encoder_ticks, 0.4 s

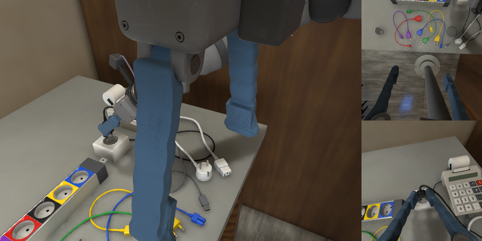R joints 82 7 -106 69 -155 60 -119, 750 39 877, 71 12 -70, 17 -98 1, 23. L joints 103 53 -77 129 -115 128 -143, 364 202 1112, 0 0 -100, 5 -100 0, 124. Camera 282 331 1273, 51 -62 -60, -79 -62 -3
2984,2129,841,2829,289,2726,695,23,3221,2648,1169,3519,744,3506,420,124

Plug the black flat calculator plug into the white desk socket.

2982,2119,816,2814,297,2704,710,13,3221,2648,1169,3520,744,3506,420,124
